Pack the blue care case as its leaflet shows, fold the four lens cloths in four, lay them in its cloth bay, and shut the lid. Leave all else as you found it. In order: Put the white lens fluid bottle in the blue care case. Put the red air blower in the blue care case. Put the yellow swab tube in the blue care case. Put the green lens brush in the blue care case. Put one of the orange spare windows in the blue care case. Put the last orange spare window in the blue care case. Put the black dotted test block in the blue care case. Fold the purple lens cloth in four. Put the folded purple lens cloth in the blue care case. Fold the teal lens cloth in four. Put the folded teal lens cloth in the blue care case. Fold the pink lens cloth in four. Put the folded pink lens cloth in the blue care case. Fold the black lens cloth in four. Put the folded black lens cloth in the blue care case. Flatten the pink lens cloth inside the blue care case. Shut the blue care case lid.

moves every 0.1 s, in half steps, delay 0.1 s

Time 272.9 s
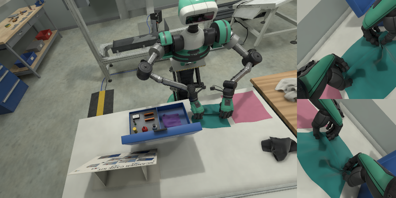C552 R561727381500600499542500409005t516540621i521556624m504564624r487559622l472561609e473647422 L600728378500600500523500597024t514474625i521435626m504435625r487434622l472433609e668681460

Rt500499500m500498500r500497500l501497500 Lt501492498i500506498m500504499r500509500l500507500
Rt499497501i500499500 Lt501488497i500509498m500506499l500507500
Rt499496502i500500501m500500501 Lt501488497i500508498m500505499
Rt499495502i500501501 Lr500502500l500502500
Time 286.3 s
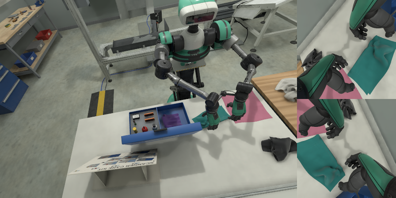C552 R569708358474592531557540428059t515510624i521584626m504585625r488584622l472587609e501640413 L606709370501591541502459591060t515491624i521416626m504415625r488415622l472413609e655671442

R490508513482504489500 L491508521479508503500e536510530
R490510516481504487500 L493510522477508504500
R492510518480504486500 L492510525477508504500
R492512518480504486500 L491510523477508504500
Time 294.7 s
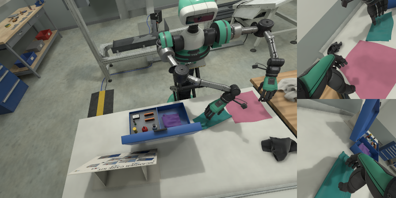C552 R584719370501600501408501460060t515509624i521584625m504584625r488585622l473587609e532659418 L666708398500600500529500596072t515497625i521410626m504410625r488409622l473411609e691646502

R501534502
R501532502
R500526500500502500500
R500520500
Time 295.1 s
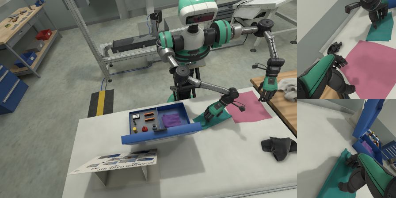C552 R585725370501600501408501461060t515509624i521584625m504584625r488585622l473587609e534662419 L666708398500600500529500596072t515497625i521410626m504410625r488409622l473411609e691646502

R498514501
hold
hold
R500502500
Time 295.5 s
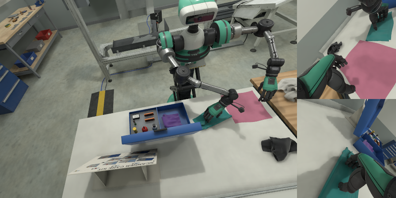C552 R584727370501600500408501461060t515509624i521584625m504584625r488585622l473587609e534662420 L666708399500600500529500596072t515497625i521410626m504410625r488409622l473411609e691646502

L500500500
Rm499501501
hold
R500504500
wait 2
Rt500504500i500497500m500498500r500497500l500498500
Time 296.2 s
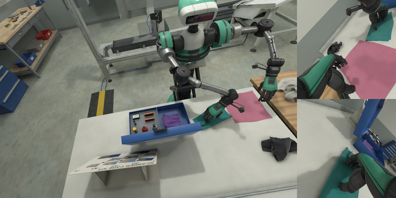C552 R585727370501600500408501461060t515509624i521584625m504584625r488584622l473587609e535662420 L666708399500600500529500596072t515497625i521410626m504410625r488409622l473411609e691646502

Rt500510500i500491500m500492500r500492500l500492500
Rt500513500i500488500m500488500r500488500l500489500
Rt500512500i500488500m500489500r500488500l500490500
Rt500510500i500488500m500489500r500488500l500489500
Rt500509500i500493500m500490500r500495500l500490500
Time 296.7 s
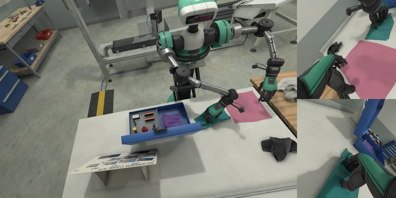C552 R585727370501600500408501461036t515521624i521571625m504572625r488571622l473575610e534662420 L666708399500600500529500596072t515497625i521410626m504410625r488409622l473411609e691646502

Rt500508500i500495500m500496500r500495500l500496500
Rt500503500i500497500m500497500l500497500
Rt500504500
Rt500503499m500499500r500495500l500494500
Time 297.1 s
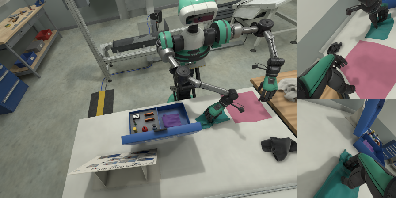C552 R585727370501600500408501461023t515527624i521565625m504565625r488565622l473567610e534662420 L666708399500600500529500596072t515497625i521410626m504410625r488409622l473411609e691646502

Rt501509498i500496499m500498500r500495500
Rt501514496i499493498m500496499l500496500
Rt501512497r500498500
R501504502i500495499r500498500l500498500
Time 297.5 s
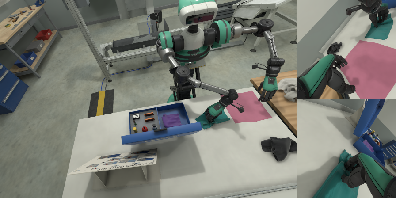C552 R584727370501600500408501461008t516538622i521559624m504561624r488560622l472561610e534662420 L666708399500600500529500596072t515497625i521410626m504410625r488409622l473411609e691646502

Rt500502500i500498500m500499500
Rt500499501r500498500l500498500
Rt500497502i500500501m500500501r500498500l500498500
Rt500496502i500501501r500498500
R501504502t499496501m500500501r500498500l500498500
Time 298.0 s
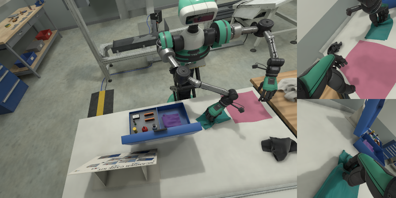C552 R585727370501600500408501461006t516538623i521557624m504560624r488556622l472558610e534662420 L666708399500600500529500596072t515497625i521410626m504410625r488409622l473411609e691646502

Rm500499501r500498500l500498500
hold
Rt500498501
Rt500498501
R501506502
Rr500499500l500499500
hold
Rt500497501
Rt500499500
Rt500503499i500498500m500499500
R500504500t501508498i500495499m500498500
R500502500t501511496i500494498m500497499
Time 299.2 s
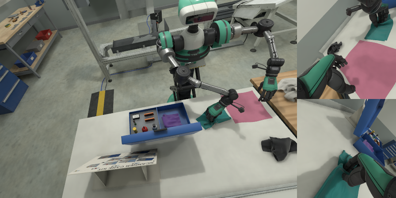C552 R585727370501600500408501461003t516538623i521556624m504557624r488554622l472555610e534662420 L666708399500600500529500596072t515497625i521410626m504410625r488409622l473411609e691646502

R501500502t501509497r500499500
Rt500508497l500499500
Rt500507498
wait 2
R498488501i500494498m501497499
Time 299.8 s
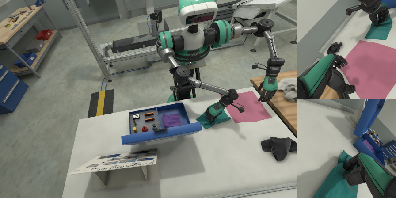C552 R585727370501600501408501461000t516541622i521557624m504557624r488553622l472555610e534662420 L666708399500600500529500596072t515497625i521410626m504410625r488409622l473411609e691646502

R497474500
R496456498
R494446500r500499500
R489438502
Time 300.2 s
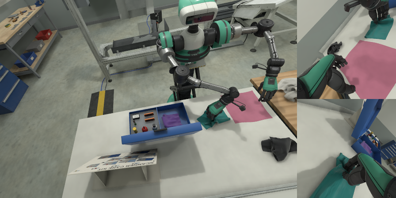C552 R584719370501600500408501461000t516542622i521556625m505556624r488553622l472555610e532659418 L666708399500600500529500596072t515497625i521410626m504410625r488409622l473411609e691646502

R481438503500502500500
R474438504e469462485
R470440505500504503500e468448488
R467440505e470438489
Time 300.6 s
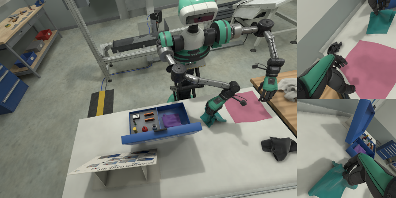C552 R579707371501600500407501462000t516542622i521556625m505556624r488552622l472555610e525651415 L666708398500600500529500596072t515497625i521410626m504410625r488409622l473411609e691646502

R467442505500504503500e468436493
R463444506e466436495
R459448504500504503500e467436499
R453452501500506503500e464434504
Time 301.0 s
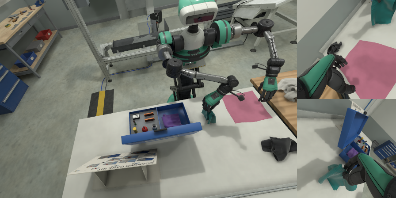C552 R572696372499600499407499465000t516542622i521556625m505556624r488552622l472555610e518637414 L666708399500600500529500596072t515497625i521410626m504410625r488409622l473411609e691646502

R450456501500506503500e467434507
R446458502500506503500e467436510 Le499500498
R446460502498506504500e468438515
R445464500500506506500e469446516
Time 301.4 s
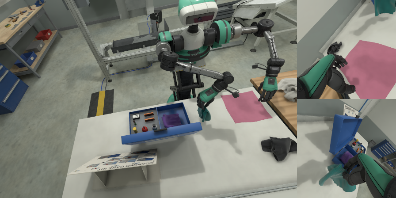C552 R561687372497600498405496469000t516542622i521556625m505556624r488552622l472555610e511624416 L666708398500600500529500596072t515497625i521410626m504410625r488409622l473411609e691646502

R443472501500508506500e466462513
R439480500500508506500e468462515
R436488499500510506500e473458518
R435494498498510507500e476462518
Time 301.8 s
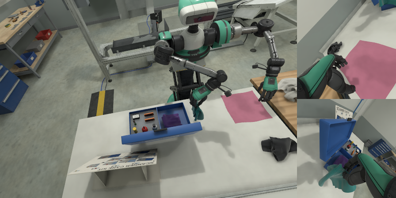C552 R548683372493600498404492474000t516542622i521556625m505556624r488552622l472555610e505616419 L666708398500600500529500596072t515497625i521410626m504410625r488409622l473411609e691646502

R435496498498510507500e472476514
R434500496500510506500
R432500498501510507500
R434504496499510508500
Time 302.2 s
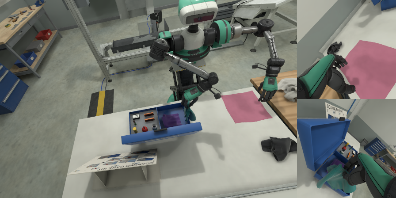C552 R535683371488599498403488481000t516542622i521556625m505556624r488552622l472555610e498612422 L666708399500600500529500596072t515497625i521410626m504410625r488409622l473411609e691646502

R434506496498508507500
R435510495498506507500
R435512495500504506500
R438516493500504506500
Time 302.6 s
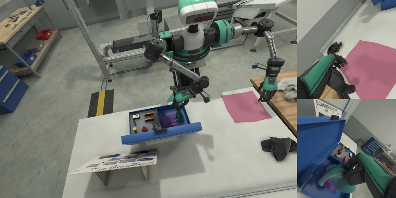C552 R521685370483599497402483486000t516542622i521556625m505556624r488552622l472555610e490613423 L666708399500600500529500596072t515497625i521410626m504410625r488409622l473411609e691646502

R441516493500504506500
R447514493500502506500
R455512497500502506500
R463508497
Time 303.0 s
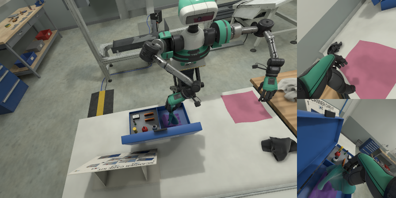C552 R510688368480598497403480488000t516542622i521556625m505556624r488552622l472555610e484614424 L666708399500600500529500596072t515497625i521410626m504410625r488409622l473411609e691646502

R475506498
R486502499498500501500
hold
R500500500
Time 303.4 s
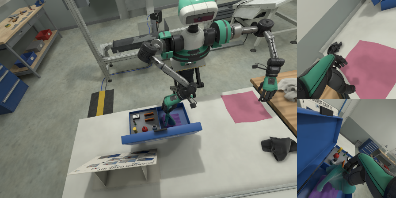C552 R506689368479598497403479488000t516542622i521556625m505556624r488552622l472555610e482615425 L666708399500600500529500596072t515497625i521410626m504410625r488409622l473411609e691646502

hold
hold
hold
hold
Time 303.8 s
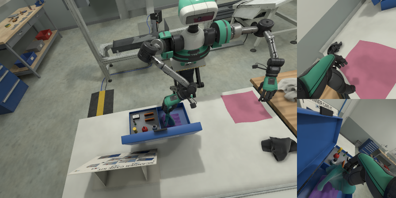C552 R506689368479598497403479488000t516542622i521556625m505556624r488552622l472555610e483615425 L666708399500600500529500596072t515497625i521410626m504410625r488409622l473411609e691646502

hold
hold
hold
hold
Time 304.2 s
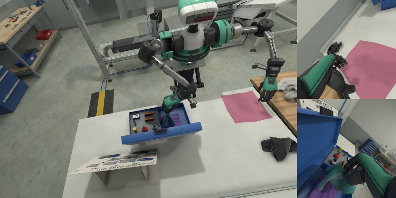C552 R506689368479598497403479488000t516542622i521556625m505556624r488552622l472555610e483615425 L666708399500600500529500596072t515497625i521410626m504410625r488409622l473411609e691646502

R510496502502500496500
R520494504501500492500
R526492506501500489500
R531492508501500486500
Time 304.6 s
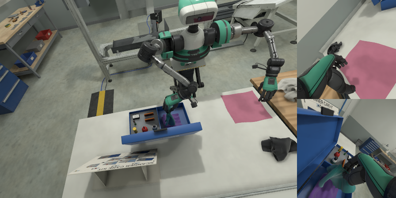C552 R510688369483599497402483488000t516542622i521556625m505556624r488552622l472555610e483614425 L666708399500600500529500596072t515497625i521410626m504410625r488409622l473411609e691646502

R531492508503500485500
R532492507501500486500
R529492506502500487500
R529496506502500487500
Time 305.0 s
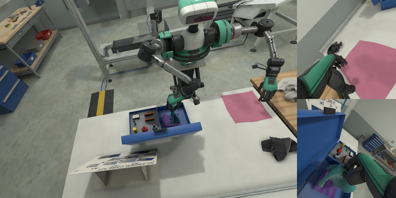C552 R517687370493600499401493488000t516542622i521556625m505556624r488552622l472555610e482614425 L666708399500600500529500596072t515497625i521410626m504410625r488409622l473411609e691646502

R526500506501500486500
R526504506501500486500
R525506505503500485500
R524508503503500485500
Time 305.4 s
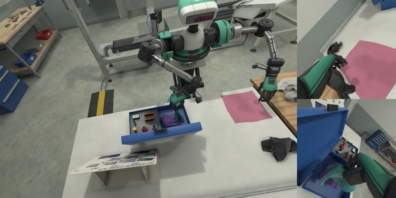C552 R523687372503600500401503488000t516542622i521556625m505556624r488552622l472555610e482615425 L666708399500600500529500596072t515497625i521410626m504410625r488409622l473411609e691646502

R524508503501500486500
R522510505502500487500
R520516504502500490500
R513522502499500493500
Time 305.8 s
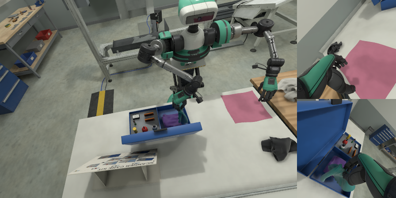C552 R527690372512599502401512488000t516542622i521556625m505556624r488552622l472555610e481617424 L666708399500600500529500596072t515497625i521410626m504410625r488409622l473411609e691646502

R508530501
R503534500
R500538500
R498538501
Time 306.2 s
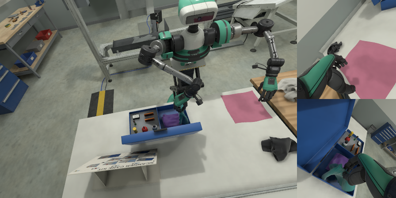C552 R529696373513599501402513488000t516542622i521556625m505556624r488552622l472555610e482620423 L666708399500600500529500596072t515497625i521410626m504410625r488409622l473411609e691646502

R496534501
R490530498
R480526499
R472522498
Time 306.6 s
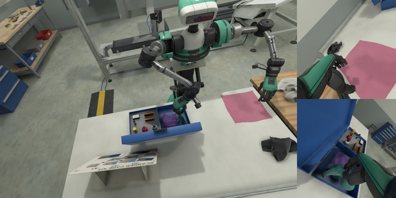C552 R527703372513599501402513488000t516542622i521556625m505556624r488552622l472555610e481623422 L666708399500600500529500596072t515497625i521410626m504410625r488409622l473411609e691646502

R468518496
R465518496
R466518497501500502500
R468520496
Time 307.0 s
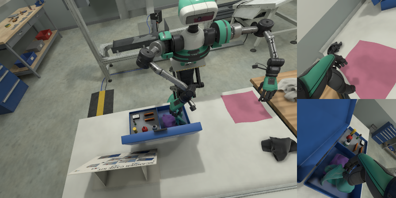C552 R520707372513599501402513488000t516542622i521556625m505556624r488552622l472555610e477624423 L666708399500600500529500596072t515497625i521410626m504410625r488409622l473411609e691646502

R469520498500500503500e479526503
R469520498498500504500
R469520498498500504500
R470520496
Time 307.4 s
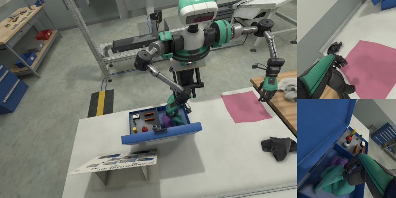C552 R514711371511599501401511488000t516542622i521556625m505556624r488552622l472555610e473628424 L666708399500600500529500596072t515497625i521410626m504410625r488409622l473411609e691646502

R470522496500500503500
R470522496501500504500e486518502
R475518498e487522503
R480512499500500503500e485520505
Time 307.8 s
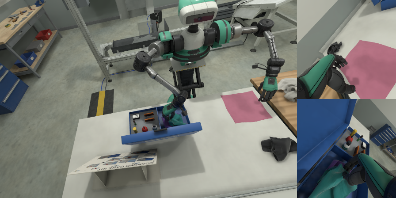C552 R508716370509600501401509488000t516542622i521556625m505556624r488552622l472555610e471632424 L666708399500600500529500596072t515497625i521410626m504410625r488409622l473411609e691646502

R489506499
hold
hold
hold
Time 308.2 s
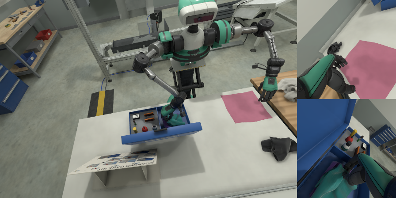C552 R506716370508600501401508488000t516542622i521556625m505556624r488552622l472555610e469633425 L666708399500600500529500596072t515497625i521410626m504410625r488409622l473411609e691646502

R497506500498496504500
R494512500498492507500
R493514501499490508500
R494512500500490506500
R497508500
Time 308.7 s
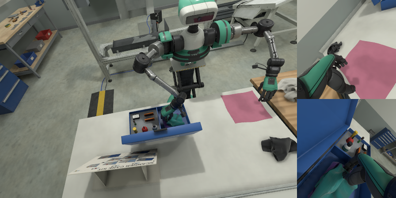C552 R505719370504600501402504483000t516542622i521556625m505556624r488552622l472555610e470634424 L666708399500600500529500596072t515497625i521410626m504410625r488409622l473411609e691646502

hold
R498500501
hold
hold
hold
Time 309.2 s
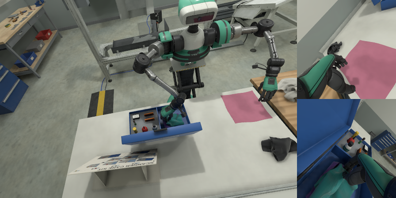C552 R505719370503600500402503481000t516542622i521556625m505556624r488552622l472555610e470634424 L666708399500600500529500596072t515497625i521410626m504410625r488409622l473411609e691646502

R501500502500500503500
R505500503500500506500t500500499i499499500m499503501r500505500l500505500
R505498503t499488502i500509501m499511501r500511500l499510500
R507498502t499480503i500516501m500516501r500520500l499515500
R505496503t499481502i500515500m500514500l501516500
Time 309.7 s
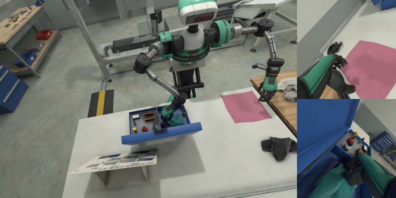C552 R505719370501600500402501481011t516536623i521561625m504563625r488560622l471562610e471634424 L666708399500600500529500596072t515497625i521410626m504410625r488409622l473411609e691646502

R505498503l501510500
R505496503i500503500m500503500r500504500l501506499
R505498503
R505498503
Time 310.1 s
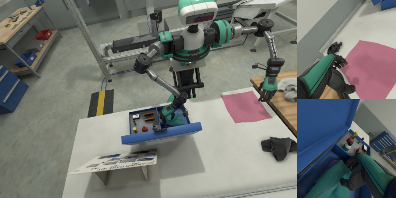C552 R507719371501600500402501481038t515521624i521573625m504573625r487573622l472575609e472633423 L666708399500600500529500596072t515497625i521410626m504410625r488409622l473411609e691646502

R507498505
R505494506498500501500
R505488506500500503500
R504482505500500503500
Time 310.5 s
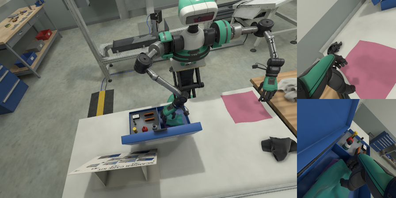C552 R508718372500600500402500481038t515520624i521573625m504574625r487574622l472576609e472633423 L666708399500600500529500596072t515497625i521410626m504410625r488409622l473411609e691646502

R503476503
R500470500
R500464500
R500460500
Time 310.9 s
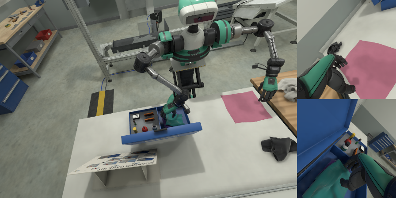C552 R508713372499600500402499481038t515520624i521573625m504574625r487574622l472576609e471630424 L666708399500600500529500596072t515497625i521410626m504410625r488409622l473411609e691646502

R500456500
R501458502
R501464502
R500472500
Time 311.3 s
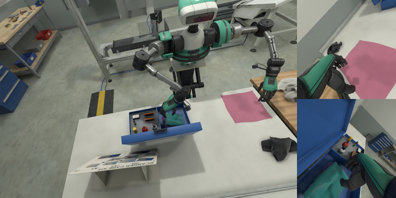C552 R508705372499600500402499481038t515520624i521573625m504574625r487574622l472576609e470627426 L666708399500600500529500596072t515497625i521410626m504410625r488409622l473411609e691646502

R500480500
R498488501
hold
R500498500
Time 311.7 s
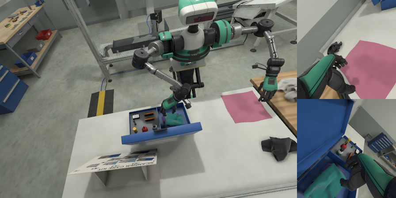C552 R508701372499600500402499481038t515520624i521573625m504574625r487574622l472576609e470626426 L666708399500600500529500596072t515497625i521410626m504410625r488409622l473411609e691646502

hold
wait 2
R497508497500504500500t500496500i500504500m500504500r500504500l500504500
R495516494500510500500
R492522491500514500500
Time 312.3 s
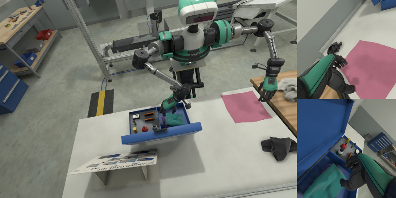C552 R508703372499600500401499484044t515517624i521576625m504577625r487577622l472579609e470627426 L666708399500600500529500596072t515497625i521410626m504410625r488409622l473411609e691646502

R491522489498514501500
R491524489500514503500
R492524491500514503500
R493526492500514500500
